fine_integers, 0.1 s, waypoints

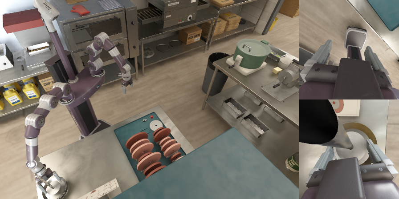R 362 -701 82, 57 -17 -80, -30 -96 -1, 94. L 398 186 288, 0 0 -100, 0 -100 0, 94. Base. Camera 1130 -683 1398, -34 57 -75, 86 51 0
36236,-70123,8231,28694,-4380,9554,9400,39763,18569,28792,-31401,-1,39,9400,0,0,0

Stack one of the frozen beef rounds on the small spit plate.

33728,-69425,12477,28681,-4408,9703,9400,39725,18649,28796,-31416,0,17,9400,-14,-51,-1
